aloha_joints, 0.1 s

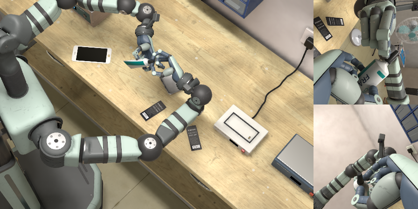R joints 82 33 97 55 -78 -87 62, 475 -126 309, -83 56 0, 53 80 29, 10, tips 14 23 90, 14 56 92, 6 37 62, -8 34 55. L joints 103 16 86 67 21 -73 33, 450 -100 281, -83 -52 19, -24 66 72, 19, tips 14 -17 91, 14 -58 92, 5 -38 53, -8 -36 46. Torso joints 615. Camera -31 -900 1794, 26 38 -89, 85 -52 3
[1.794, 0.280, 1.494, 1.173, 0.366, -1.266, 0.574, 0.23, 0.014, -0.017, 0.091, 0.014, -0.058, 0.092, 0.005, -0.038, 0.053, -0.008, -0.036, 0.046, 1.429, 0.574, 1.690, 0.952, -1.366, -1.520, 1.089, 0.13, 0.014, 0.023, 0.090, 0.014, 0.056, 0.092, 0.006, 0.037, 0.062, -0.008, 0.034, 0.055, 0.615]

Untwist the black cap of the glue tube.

[1.847, 0.327, 1.477, 1.266, 0.390, -1.146, 0.580, 0.05, 0.013, -0.023, 0.089, 0.016, -0.049, 0.088, 0.005, -0.038, 0.053, -0.008, -0.036, 0.047, 1.609, 0.641, 1.277, 0.995, -1.500, -1.246, 1.118, 0.12, 0.014, 0.024, 0.090, 0.014, 0.055, 0.092, 0.006, 0.037, 0.062, -0.008, 0.033, 0.055, 0.615]
